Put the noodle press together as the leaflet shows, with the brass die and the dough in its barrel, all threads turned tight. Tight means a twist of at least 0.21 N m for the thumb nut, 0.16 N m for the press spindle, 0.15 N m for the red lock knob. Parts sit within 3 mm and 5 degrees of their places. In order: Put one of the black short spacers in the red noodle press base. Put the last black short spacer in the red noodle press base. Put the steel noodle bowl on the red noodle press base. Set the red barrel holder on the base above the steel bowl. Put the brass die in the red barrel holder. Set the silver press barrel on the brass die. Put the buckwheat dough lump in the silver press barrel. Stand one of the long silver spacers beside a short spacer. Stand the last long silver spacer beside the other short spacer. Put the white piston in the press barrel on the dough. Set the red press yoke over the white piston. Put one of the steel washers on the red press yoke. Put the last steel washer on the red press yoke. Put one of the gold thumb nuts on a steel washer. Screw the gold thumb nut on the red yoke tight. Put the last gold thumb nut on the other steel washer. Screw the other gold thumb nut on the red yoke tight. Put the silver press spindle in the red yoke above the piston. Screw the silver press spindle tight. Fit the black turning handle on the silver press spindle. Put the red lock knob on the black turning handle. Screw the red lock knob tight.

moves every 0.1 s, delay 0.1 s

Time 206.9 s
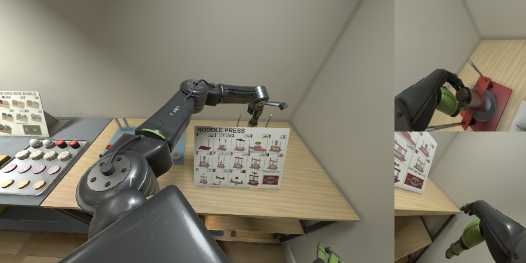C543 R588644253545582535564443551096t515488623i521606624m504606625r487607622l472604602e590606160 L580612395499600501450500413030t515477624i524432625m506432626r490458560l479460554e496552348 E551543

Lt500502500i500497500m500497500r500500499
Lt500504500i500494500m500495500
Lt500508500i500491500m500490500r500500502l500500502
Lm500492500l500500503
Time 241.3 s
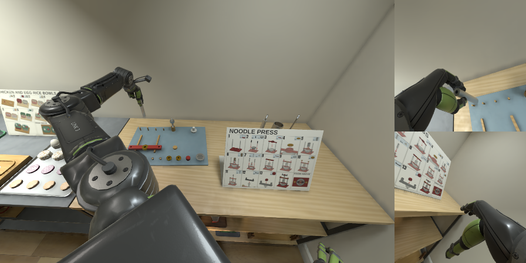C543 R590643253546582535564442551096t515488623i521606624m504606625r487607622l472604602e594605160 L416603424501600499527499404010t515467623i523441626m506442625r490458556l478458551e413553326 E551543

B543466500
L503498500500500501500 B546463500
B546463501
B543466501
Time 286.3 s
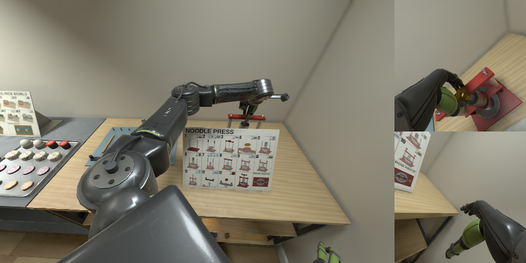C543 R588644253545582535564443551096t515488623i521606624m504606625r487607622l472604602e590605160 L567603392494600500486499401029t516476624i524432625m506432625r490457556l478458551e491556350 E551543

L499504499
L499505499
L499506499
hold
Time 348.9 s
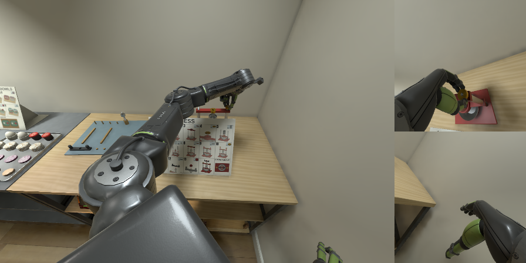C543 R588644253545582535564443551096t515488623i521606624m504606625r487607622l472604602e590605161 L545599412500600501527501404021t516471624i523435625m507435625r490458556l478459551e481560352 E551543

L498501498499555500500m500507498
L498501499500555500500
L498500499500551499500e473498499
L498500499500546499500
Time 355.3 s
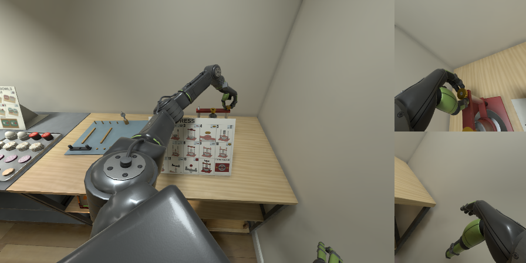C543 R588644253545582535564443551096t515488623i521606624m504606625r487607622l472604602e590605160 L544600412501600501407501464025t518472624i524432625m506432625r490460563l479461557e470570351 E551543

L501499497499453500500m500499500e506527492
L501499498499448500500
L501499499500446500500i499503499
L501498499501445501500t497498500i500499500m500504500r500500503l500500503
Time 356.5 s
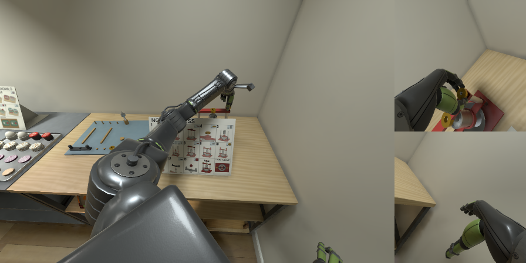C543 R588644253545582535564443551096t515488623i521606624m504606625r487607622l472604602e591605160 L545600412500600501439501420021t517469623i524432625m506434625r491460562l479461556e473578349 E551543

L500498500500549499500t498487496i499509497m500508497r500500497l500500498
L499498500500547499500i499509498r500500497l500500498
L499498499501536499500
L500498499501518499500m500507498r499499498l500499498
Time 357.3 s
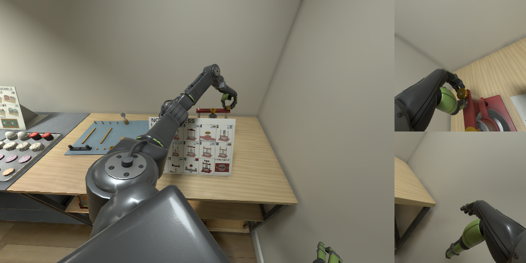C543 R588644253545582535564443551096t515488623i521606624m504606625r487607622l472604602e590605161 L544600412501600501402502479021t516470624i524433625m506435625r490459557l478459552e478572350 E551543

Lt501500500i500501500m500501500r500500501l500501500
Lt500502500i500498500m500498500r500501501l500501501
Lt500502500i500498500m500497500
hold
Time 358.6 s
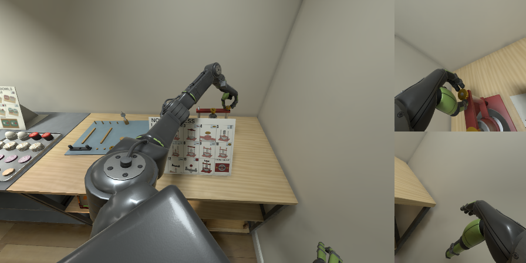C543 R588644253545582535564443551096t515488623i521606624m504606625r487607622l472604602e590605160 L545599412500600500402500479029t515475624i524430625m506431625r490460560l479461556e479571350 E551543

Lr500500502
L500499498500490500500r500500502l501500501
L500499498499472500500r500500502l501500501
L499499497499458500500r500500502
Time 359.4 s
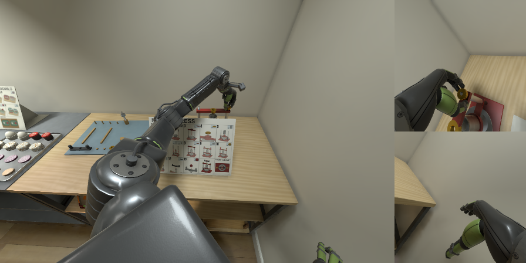C543 R588644253545582535564443551096t515488623i521606624m504606625r487607622l472604602e591605160 L545599411500600499449499414031t515476624i524430625m506431625r490460565l479461559e475577349 E551543

L501499499500452500500
L500498498500471501500t500497500i500504500m500504500e521494499
L500498498500511501500t500497501i500503500m500499500
L498499498499542500500m500500499
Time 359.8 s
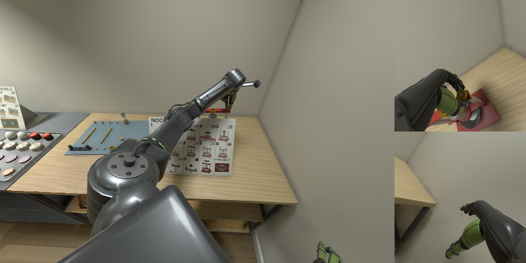C543 R588644253545582535564443551096t515488623i521606624m504606625r487607622l472604602e590605160 L545600411499600500487500401024t515473624i524435625m506433626r490460566l479461559e479576349 E551543

L497498498500553499500t499500500i499500500m500502499
L498498499500553499500t500500499i500501500m500502500
L500498499500551500500m500501500e495489503
L501498498500543499500t500502500i500501499m500497500
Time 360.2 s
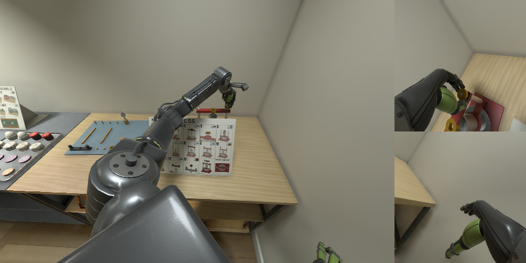C543 R588644253546582535564443551096t515488623i521606624m504606625r487607622l472604602e591605160 L545600412499600499428499431024t515472624i524433626m506434625r490460566l479461559e473574350 E551543

L501498497500508499500t500504500i500499499m500496500e507506498
L501498497500471499500e508522493
L500499498500451500500t500502500i500497500
L500499499500445500500t500497500i500502500m500504500
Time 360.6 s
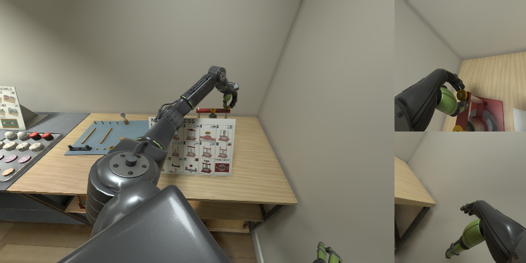C543 R588644253545582535564443551096t515488623i521606624m504606625r487607622l472604602e590605160 L545600411499600499431499427030t515476624i524432625m506430625r490460566l479461559e475579348 E551543

L500498499500445500500t500496500i500504500m500505500
L501498499500448501500t500496500m500505500
L500498499500481501500t500501500i500499500m500501499
L499498498501525501500t500496499i499501499m500503498r500500499
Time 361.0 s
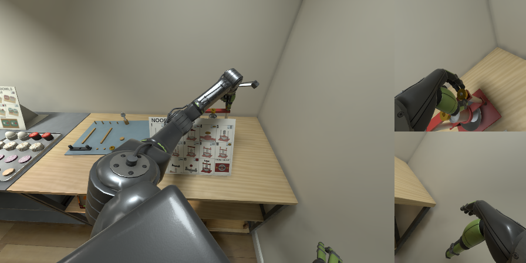C543 R588644253545582535564443551096t515488623i521606624m504606625r487607622l472604602e590605160 L545600411500600499498499400024t515473624i524434625m506433626r490460566l479461559e484580347 E551543

L498498498500549500500t501490498i499504499m500506498r500500497l500500498
L498498498500555499500t501490498i499505499m500506498r500500498
L499498499500553499500t500494499i500503500m500504499
L500498499500550499500t499501500i500499500m500500499r500500501l500500501e499485505
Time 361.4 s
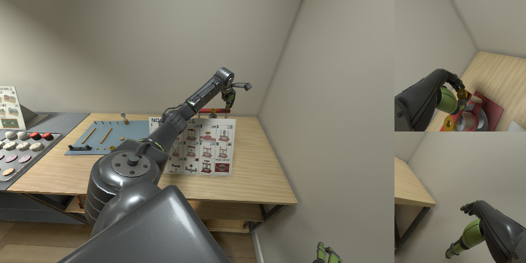C543 R588644253546582535564443551096t515488623i521606624m504606625r487607622l472604602e591605160 L545600411499600499435499424021t517470624i523434625m506433625r490460564l479461558e476579348 E551543

L501498499500526499500t498505500i500497500m500497500r500500502l500500502e505494501
L501498499500485499500t498506500i500496500e504512495
L500499498500457500500t498505500
L500498498500447500500t499502500
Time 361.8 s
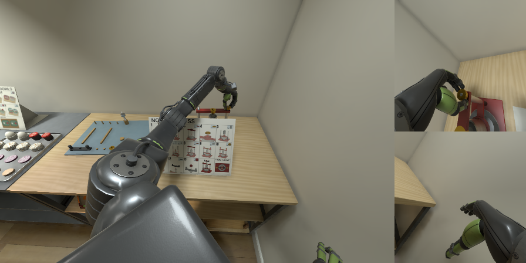C543 R588644253545582535564443551096t515488623i521606624m504606625r487607622l472604602e590605160 L545600411499600499433499426030t515476624i524430625m506431625r490460565l479461559e476581348 E551543

L500498498500444501500t500496500i500504500m500504500
L501498498500444501500
L501498499501465501500i500504500m500505500
L500498499501508500500t500499501i500499500m500501500
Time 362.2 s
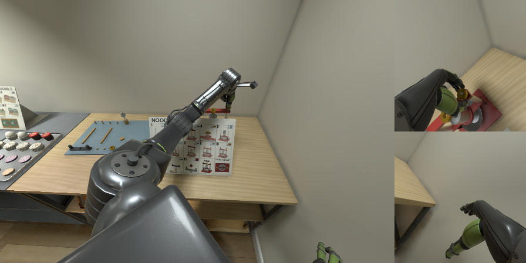C543 R588644253545582535564443551096t515488623i521606624m504606625r487607622l472604602e590605161 L545600411500600499494499400025t515473624i524433625m506432626r490460566l479461559e486581346 E551543

L499498498500541500500t500498500i500501500m500503499
L497498498500553500500t501491498i499504499m500505498r500499498l500500498
L498498499500554499500m500505498r500500498
L500499499500553499500t500497499i500502499m500502499r500500499l500500499
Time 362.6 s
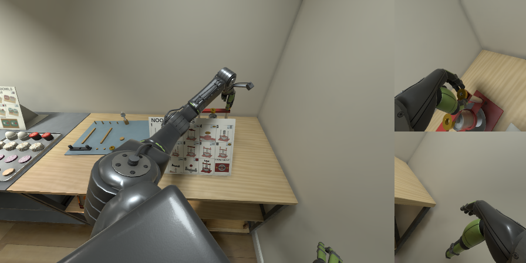C543 R588644253546582535564443551096t515488623i521606624m504606625r487607622l472604602e591605160 L545600411499600499441498419022t516470624i524433625m506434625r490460564l478461558e477581348 E551543

L501498499501539499500t499504500i500499500m500498500r500500502l500500501
L501498498501500499500t499505500i500497500m501496500e504505498
L500498498500464500500t499505500e503517493
L500499498500448500500l501500501
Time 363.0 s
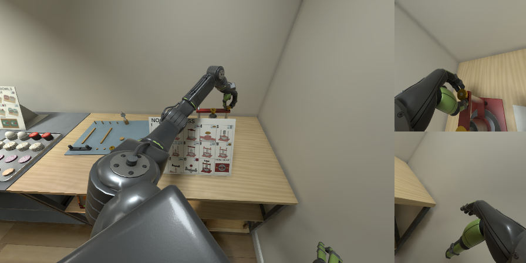C543 R588644253545582535564443551096t515488623i521606624m504606625r487607622l472604602e590605160 L545600411499600499422499438028t515475624i523431625m506431625r490460566l478461559e478582347 E551543

L500498498500444500500t500495500i500504500m500505500
L501498499500444500500t500495500
L501498499501455501500i500502500m499500500
L500498498501495501500m500501499
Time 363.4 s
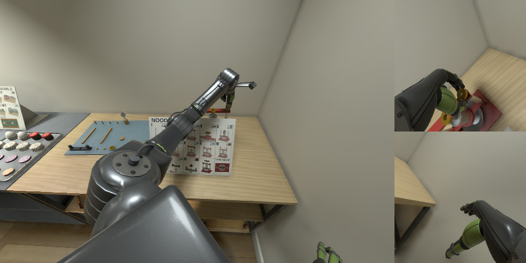C543 R588644253545582535564443551096t515488623i521606624m504606625r487607622l472604602e590605160 L545600411501600499490499400024t515473624i524434625m507433626r490460566l479461560e488583345 E551543

L499498498501534500500t501493498i500503499m500505498r500500498l500500499
L497498499500551500500t501487496i499507498m500509497r500500497l500500497
L498498499500555500500t501490497i499505498m500506498r500500498l500500498
L499498500500554499500t499498500i500501500m500501500r500500501l500500501
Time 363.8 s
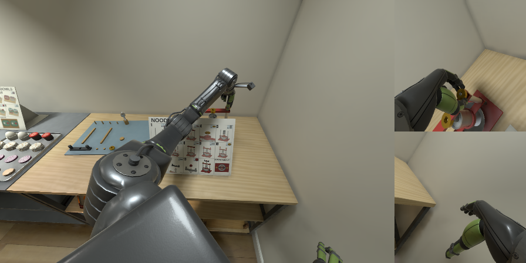C543 R588644253546582535564443551096t515488623i521606624m504606625r487607622l472604602e591605160 L545600411499600499446498416022t516470623i524434625m506433625r490460564l479461558e479583347 E551543

L500497499501546499500t499503500i500498500m500497500r500500502e497482507
L500497499501509499500t498504500i500497500m500496500r500500502e498496502
L500498499500470499500t499502500m500497500
L500500498499450500500m500499500
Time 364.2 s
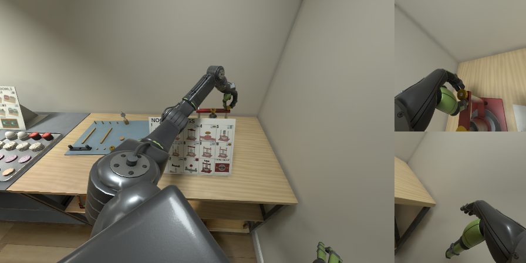C543 R588644253545582535564443551096t515488623i521606624m504606625r487607622l472604602e590605160 L545600411499600500420499440028t515474624i524431625m506430625r490460566l479461559e478581347 E551543

L500498498500445500500t500497500i500503500m500505500
L501498498501445500500
L502498499501450501500t500497500i500501500m500505500
L500498499500486501500m500501499
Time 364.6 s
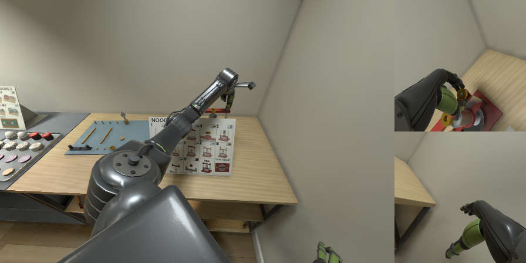C543 R588644253545582535564443551096t515488623i521606624m504606625r487607622l472604602e590605160 L545600411500600499496499400024t515472624i524433625m506433626r490460566l479461559e487582345 E551543

L499498498500528500500t501492498i499502499m500503498r500500498l500500499
L498498498500550500500t501486496i499506499m500506497r500500497l500500497
L498498499500555500500t500489497i499505499l501500498
L499498500500555499500t500497500i500501500m500502500r500500501l500500501
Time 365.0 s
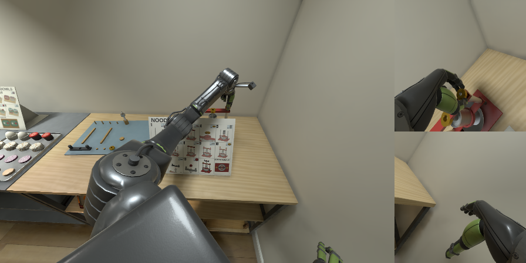C543 R588644253546582535564443551096t515488623i521606624m504606625r487607622l472604602e591605160 L545600411499600499441498419021t517470624i523434625m506433625r491460563l479461557e479582347 E551543

L500498500501551499500t499503500i500498500m500499500e496482506
L500498500501518499500t499503500i500497500m500498500r500500502e499493502
L500498499500476499500t499502500
L500499498499452500500i501500500
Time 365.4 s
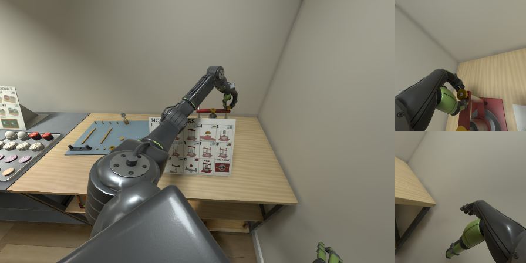C543 R588644253545582535564443551096t515488623i521606624m504606625r487607622l472604602e590605160 L545600411499600500418499443027t516473624i523431625m506431625r491460565l478461559e477581348 E551543

L500498498500446500500t499499500m500502500l500500501
L501498498501445500500t499497500i500503500m500504500
L501498499501446501500i500503500m500504500
L501498499500477501500i500503500m500499500
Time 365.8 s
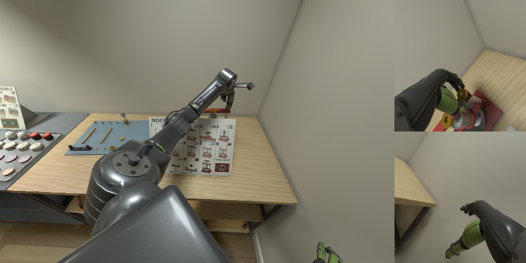C543 R588644253545582535564443551096t515488623i521606624m504606625r487607622l472604602e590605161 L545600411500600499484499401024t515472624i524433625m506433625r491460566l478461560e486582346 E551543

L500498498500522501500t501499500i500499500m500501500
L498498498500548500500t501493498i499501499m500505498r499500499l501500499
L497498499500555499500t501487496i499505498m500508497r500500497l501500497
L499498499500554499500t501484495i499508498m500508497r500500497
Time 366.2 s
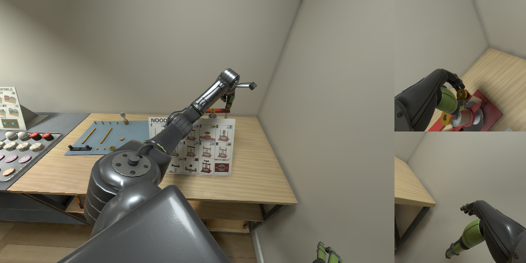C543 R588644253545582535564443551096t515488623i521606624m504606625r487607622l472604602e590605160 L545600411499600499453499412022t516470624i524433625m506433625r490460565l479461559e478582347 E551543

L500498499500552500500t500486496r500500497l501500497
L501497499501540499500r500500497
L501497499501520498500r500500497l500500498
Lt499488497i499505499m500505499r500500497l500500498
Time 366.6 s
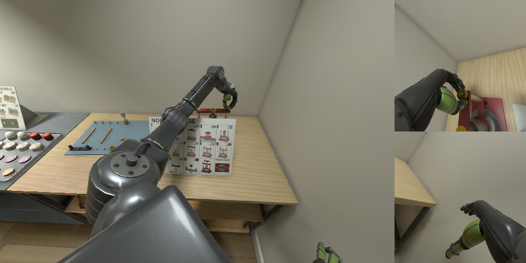C543 R588644253545582535564443551096t515488623i521606624m504606625r487607622l472604602e590605160 L545600411499600500409499458021t516470624i524434624m506434625r490460561l479461556e479578348 E551543

Lt499486496i499506499m500506498l500500498
Lr500499498l500499498
L501498498500488500500t500493498i500503499m500503499r500500499l500500499
L501498498499467501500t501500500i500500499m500500499r500500501l500500501e498514495
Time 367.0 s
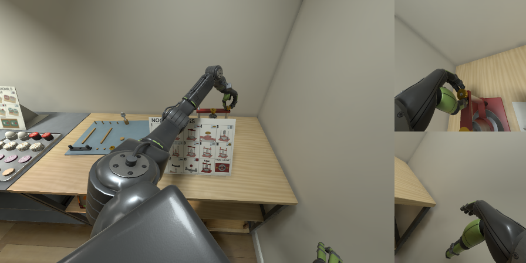C543 R588644253545582535564443551096t515488623i521606624m504606625r487607622l472604602e591605160 L545600411500600500409500458021t515471624i524434625m506434625r491460558l479460553e478579348 E551543

L500498498500452501500t501502500i500497500m500498500
L501498498500446500500t501502500i500497500m500497500
L501498499500444500500t501495499i499500500m500503499r499500507l500501505
L501498499500444501500t501488497i499505499m500506498r499499504l500500503
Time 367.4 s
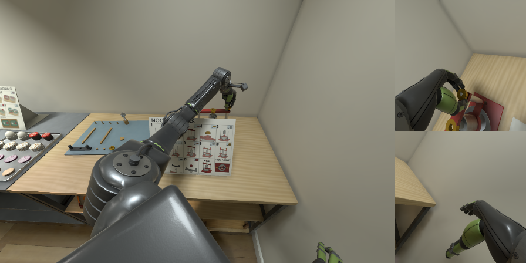C543 R588644253545582535564443551096t515488623i521606624m504606625r487607622l472604602e591605160 L545600411500600499458499409026t515473624i524432625m506432625r491460560l479460554e483583346 E551543

L500498499501465501500t501483495i499508498m500509497r500498499l500499499
L500498499501508500500i499506499m499509497r500500497l501499498
L499498499501542500500r500500497l501499498
L498498499501554500500t502485496i500503500r500500497l501499498
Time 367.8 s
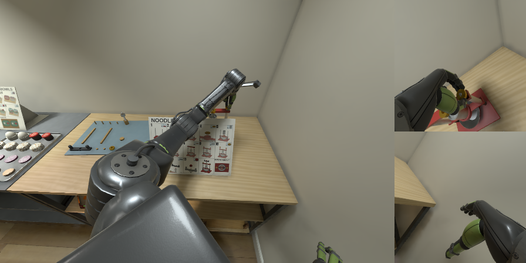C543 R588644253545582535564443551096t515488623i521606624m504606625r487607622l472604602e590605161 L545600411500600499478499402020t516470623i523435624m506433625r490459561l479460555e482584346 E551543

L498498500500555500500t500492498i500502500m500504499r500499499l500500499
L499498500500554499500t498500500i500501500m501500500r500500501l500501501
L501498500500536499500t497503500i500499499m501498500
L500498500500496499500m500497500l500500501
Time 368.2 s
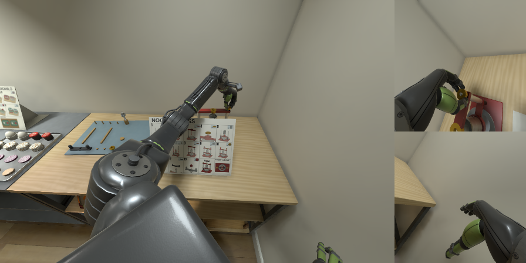C543 R588644253545582535564443551096t515488623i521606624m504606625r487607622l472604602e591605161 L545600411499600499415499447022t518471624i523435625m506433625r490459560l479460555e480579348 E551543

L499498499500462500500m500498500
L499499498500448500500i500500501
L500499498500445500500t500501501m500504501r500501505l501501505
L501499498500445501500i500496501
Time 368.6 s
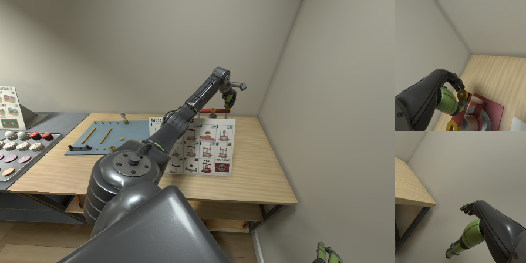C543 R588644253546582535564443551096t515488623i521606624m504606625r487607622l472604602e591605160 L545600412500600499464499407026t515474624i523434625m506432625r490460562l479460556e482583346 E551543

L501498498501458501500i500498500m500502500r500500504
L501498498501499501500t500493498i500502499m500502498r500499500l500500499
L499499498500537501500t501486496i499507499m500505497r500500497l500500497
L496499499499553500500t501484495i499508499m500508497r500500497
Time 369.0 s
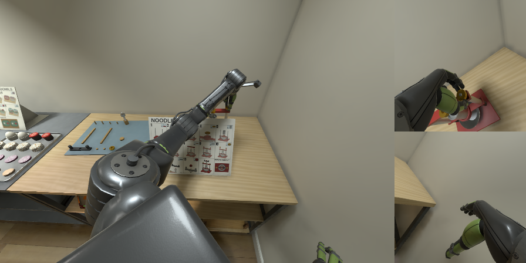C543 R588644253545582535564443551096t515488623i521606624m504606625r487607622l472604602e590605160 L545600411500600500482500402023t515471624i523433624m506433625r490460565l479461559e482583346 E551543

L497498500500555500500t500491498i500503500m500504499r500500499
L499498500501554499500t498500500i500499500m500501500r500500502l500500501
L500498500501543499500t497504501i500496500m500498501l500500502e498484506
L499498500500505499500i500496500m500497500
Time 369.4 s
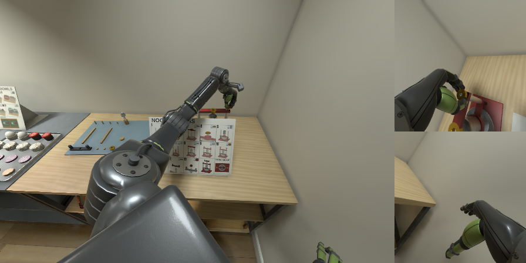C543 R588644253545582535564443551096t515488623i521606624m504606625r487607622l472604602e591605161 L545600411499600500414499449023t517472624i523434625m506433625r490460565l479461558e479579348 E551543

L499498500500467500500t498502500i500499500m500498500e499510496
L500499498500450500500
L501498498500446500500t499497500i500503501m500505500r500500501l500500501
L501498498500445501500
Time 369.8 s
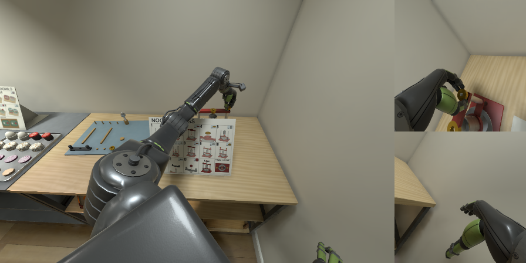C543 R588644253546582535564443551096t515488623i521606624m504606625r487607622l472604602e591605160 L545600412500600499451499413026t515474624i523433625m506431625r490460565l479461559e481583346 E551543

L501498498500452501500t500499500i500501500m500501500
L500499499500490500500t501494498i500501499m500502498r500500499l501500499
L499499498500532500500t502488496i500504498m500506497r500500497l501500497
L497498498500551500500t502484495i499506498m500508497
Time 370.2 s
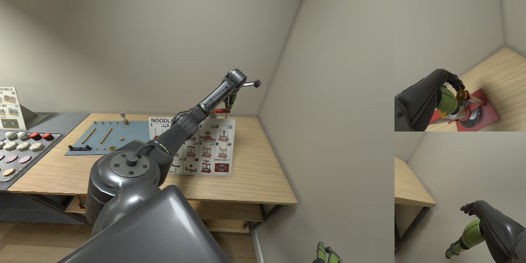C543 R588644253545582535564443551096t515488623i521606624m504606625r487607622l472604602e590605161 L545600412500600499486499401021t516471624i523435625m506433625r490460565l479461559e483583346 E551543

L497498499501555500500t500489497i499504499m500505498
L499498500501555500500t499498500i500501500m500502500r500500501l500500501
L500498500500549499500t498503500i500498500m500499500r500500502l500500502e498481507
L500498500500513499500t498504500i500497500m500497500e503497501
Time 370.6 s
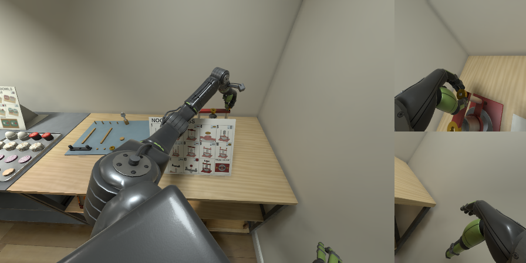C543 R588644253545582535564443551096t515488623i521606624m504606625r487607622l472604602e591606161 L545600411499600500419499441021t518470624i523435625m506434625r490460564l479461558e478579348 E551543

L500498500500471500500e507516493
L500499498500450500500m500499500
L500498498500445500500t499497501i500502501m500504501r500500501l500500501
L501498498500445500500
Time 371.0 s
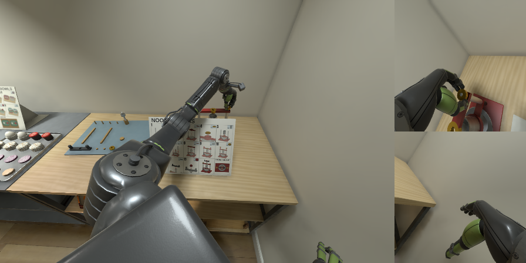C543 R588644253545582535564443551096t515488623i521606624m504606625r487607622l472604602e590605160 L545600411500600499450499414027t516473624i523432625m506431625r490460565l479461559e482584345 E551543

L502498498501450501500i500503500m500504500
L501498499501486501500t501496498i500501499m500502498
L499499499500528501500t501490497i500503499m500506497r500500497l500500497
L497498498500550500500t501485495i499505498m500508496l501500497
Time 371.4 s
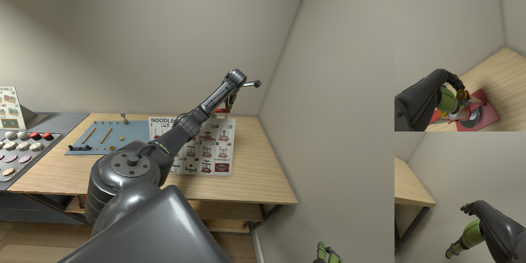C543 R588644253545582535564443551096t515488623i521606624m504606625r487607622l472604602e590605161 L545600412500600499487499401022t516471624i523435625m506434625r490460566l479461560e485584345 E551543

L497498499500555500500t500488497m500505498l501500498
L498498500500555500500t499497499i500501499m500502499r500500501l500500501
L499497500500551499500t498503500i500499500m500499500r500500502
L500497500500518499500t498504500i500497500m500497500r500500502l500500502
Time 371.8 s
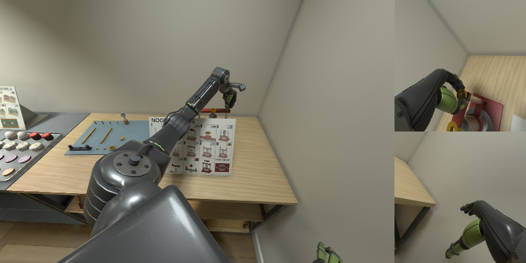C543 R588644253545582535564443551096t515488623i521606624m504606625r487607622l472604602e591605161 L545600411498600499420498440021t518470624i523435624m506434625r491460564l479461558e480580348 E551543

L500498500500476499500t498503500
L500499498500453500500l500500501
L500498497500446500500t498499500i501499501m500501500r499500501
L501498498500445500500t499496500i501502501m500504500
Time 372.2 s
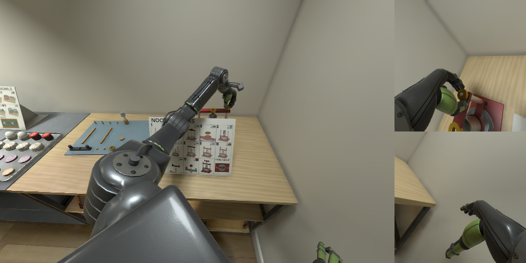C543 R588644253546582535564443551096t515488623i521606624m504606625r487607622l472604602e591605160 L545600411500600499446499416027t516474624i523432624m506431625r491460565l479461559e481584346 E551543

L502499499500446501500
L501499499500478501500t500501500i500499500m500499500
L500499498500522501500t501495499i499501499m500502499r500499499l501500499
L498499498500548500500t501488497i499505499m500505498r500500497l501500497
